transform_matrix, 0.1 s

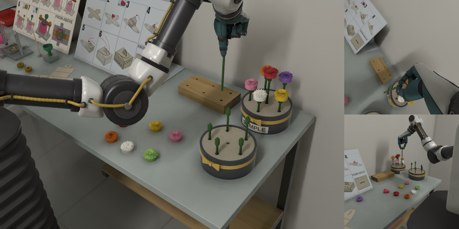R 587 -443 263, 0 0 -100, 93 36 0, 1, tips 15 36 125, 16 59 126, 6 45 64, -10 42 57, -22 41 52. Base. Camera -171 -877 725, 61 50 -61, 60 -80 -5
matrix: -0.356 0.934 0.002 0.587 0.934 0.356 -0.001 -0.443 -0.002 0.001 -1.000 0.263; gripper: 0.001; thumb: 0.015 0.036 0.125; index: 0.016 0.059 0.126; middle: 0.006 0.045 0.064; ring: -0.010 0.042 0.057; little: -0.022 0.041 0.052
base: 0.000 0.000 0.000

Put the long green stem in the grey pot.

matrix: -0.460 0.888 -0.002 0.546 0.888 0.460 0.000 -0.477 0.000 -0.002 -1.000 0.282; gripper: 0.000; thumb: 0.015 0.044 0.122; index: 0.017 0.051 0.124; middle: 0.006 0.044 0.064; little: -0.021 0.041 0.053
